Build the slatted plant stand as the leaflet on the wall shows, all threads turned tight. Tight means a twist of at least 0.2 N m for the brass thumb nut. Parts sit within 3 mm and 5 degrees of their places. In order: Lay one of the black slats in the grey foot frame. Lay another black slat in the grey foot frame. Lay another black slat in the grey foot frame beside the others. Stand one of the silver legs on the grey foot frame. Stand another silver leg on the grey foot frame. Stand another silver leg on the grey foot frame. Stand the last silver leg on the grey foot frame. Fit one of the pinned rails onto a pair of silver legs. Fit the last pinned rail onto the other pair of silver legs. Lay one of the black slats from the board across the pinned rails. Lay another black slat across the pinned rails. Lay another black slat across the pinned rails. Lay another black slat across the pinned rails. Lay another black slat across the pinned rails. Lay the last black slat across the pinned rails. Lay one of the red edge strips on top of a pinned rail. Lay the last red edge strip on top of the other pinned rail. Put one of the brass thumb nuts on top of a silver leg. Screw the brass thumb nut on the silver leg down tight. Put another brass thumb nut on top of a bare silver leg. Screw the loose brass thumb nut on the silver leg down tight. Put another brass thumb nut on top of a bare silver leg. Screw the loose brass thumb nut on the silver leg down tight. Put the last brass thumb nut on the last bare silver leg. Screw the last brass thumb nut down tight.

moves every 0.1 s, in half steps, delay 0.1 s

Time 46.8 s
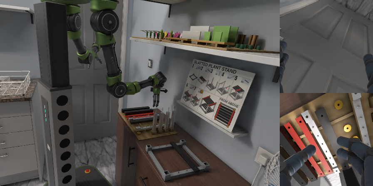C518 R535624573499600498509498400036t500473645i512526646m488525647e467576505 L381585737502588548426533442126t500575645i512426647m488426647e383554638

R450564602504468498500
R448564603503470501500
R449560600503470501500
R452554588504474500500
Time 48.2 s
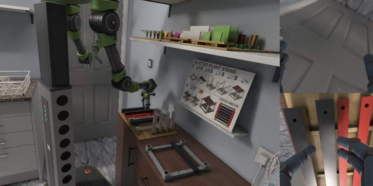C518 R520644603500600500540500408036t500473645i512526646m488525647e473571522 L381585737502588548426533442126t500575645i512426647m488426647e383554638

R502498495
hold
R500498496
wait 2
R498510496500502500500
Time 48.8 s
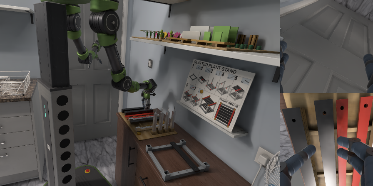C518 R521644603500600500540500408036t500473645i512526646m488525647e473571522 L381585737502588548426533442126t500575645i512426647m488426647e383554638

R499522492
R499530492
R499530494
hold
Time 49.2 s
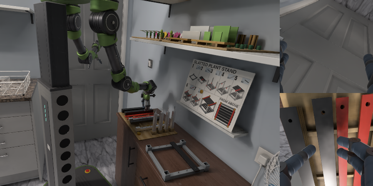C518 R520648602500600500539500408036t500473645i512526646m488525647e473571522 L381585737502588548426533442126t500575645i512426647m488426647e383554638

hold
hold
R498500496
Rt500505500i500495500m500494499
hold
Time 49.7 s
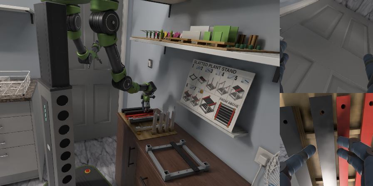C518 R520650602500600500539500408035t500474645i512526646m488525647e473570522 L381585737502588548426533442126t500575645i512426647m488426647e383554638

Rt500505500m500494500
Rt500502500i500495500m500495500
Rt500499500i500495500m500501500
Rt500501500i500499500m500498500
Rt500507498i500498499m500495498
Rt500513496i500494498m500490497
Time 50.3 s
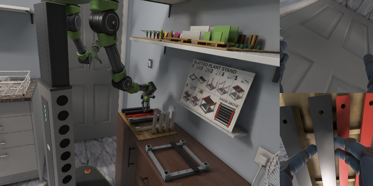C518 R520650602500600500539500408028t500476646i512521647m488521647e473570522 L381585737502588548426533442126t500575645i512426647m488426647e383554638

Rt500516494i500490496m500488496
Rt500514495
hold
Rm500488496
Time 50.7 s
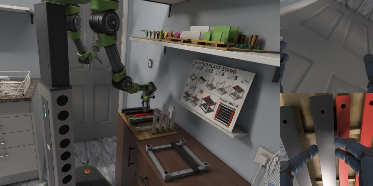C518 R520650602500600500539500408025t500479645i512521646m488520647e473570522 L381585737502588548426533442126t500575645i512426647m488426647e383554638

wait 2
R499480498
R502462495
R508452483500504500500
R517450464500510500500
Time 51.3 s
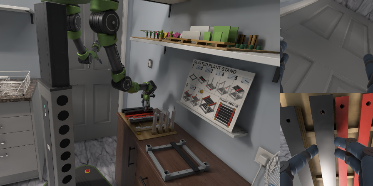C518 R521646601500600500538500408021t500481644i512519646m488518646e472571521 L381585737502588548426533442126t500575645i512426647m488426647e383554638

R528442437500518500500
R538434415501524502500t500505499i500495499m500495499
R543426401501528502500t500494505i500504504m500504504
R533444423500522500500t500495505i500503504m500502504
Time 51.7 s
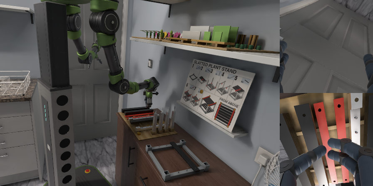C518 R525636591500600500529501404000t500492641i512510643m488508643e470573515 L381585737502588548426533442126t500575645i512426647m488426647e383554638

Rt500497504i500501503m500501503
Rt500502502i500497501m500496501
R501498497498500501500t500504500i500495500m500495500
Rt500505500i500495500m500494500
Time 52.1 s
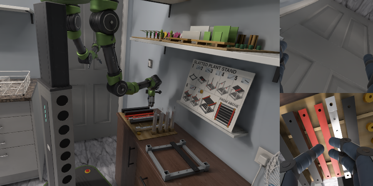C518 R529631584500600500521500402004t500489646i512511647m488509647e467575510 L381585737502588548426533442126t500575645i512426647m488426647e383554638

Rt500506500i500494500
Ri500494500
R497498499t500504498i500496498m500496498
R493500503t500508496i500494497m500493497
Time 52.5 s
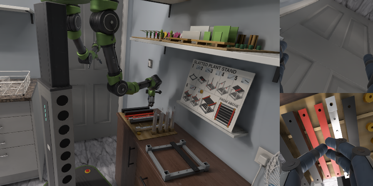C518 R529631584499600500522500402000t500494646i512506647m488505647e468575510 L381585737502588548426533442126t500575645i512426647m488426647e383554638

R484508518500496500500t500504497i500498498m500497498
R476522535500488500500t500492500i500508500m500508500
R470536555502482499500t500481501i500516501m500515500
R471548571502478499500t500481501i500520501m500520500
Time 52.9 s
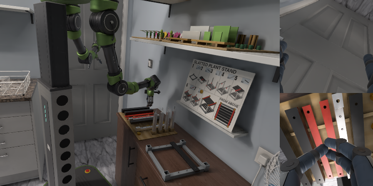C518 R525634590499600500527500404004t500489645i512510646m488509646e468574512 L381585737502588548426533442126t500575645i512426647m488426647e383554638

R471550571502480499500t500484501m500517501
R477544561502482499500
R485536540i500504500
R493526519500494500500m500502500
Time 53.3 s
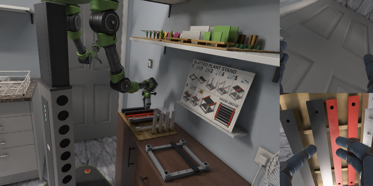C518 R521642600500600500536500407034t500474646i512525646m488525647e471572518 L381585737502588548426533442126t500575645i512426647m488426647e383554638

R496516506
hold
hold
hold
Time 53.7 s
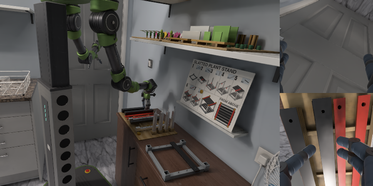C518 R521645602500600500538500407036t500473646i512526646m488526647e472571521 L381585737502588548426533442126t500575645i512426647m488426647e383554638

R501510497
R501522497
R501528497
R500528496
R500518496502500499500
